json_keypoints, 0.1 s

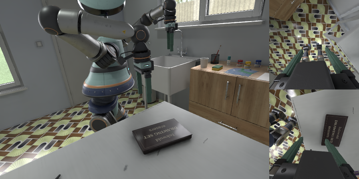R 232 -440 128, 0 1 -100, 35 -94 -1, 80. L 407 -55 245, 0 0 -100, 0 -100 0, 80. Camera 230 -1007 384, -6 93 -38, 100 2 -9
{"right": {"points": [232.4, -441.2, 248.1, 214.6, -393.7, 128.4, 249.9, -487.0, 127.7]}, "left": {"points": [407.0, -54.8, 364.7, 407.2, -104.8, 244.7, 407.2, -4.8, 244.7]}}

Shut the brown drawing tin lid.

{"done": true}
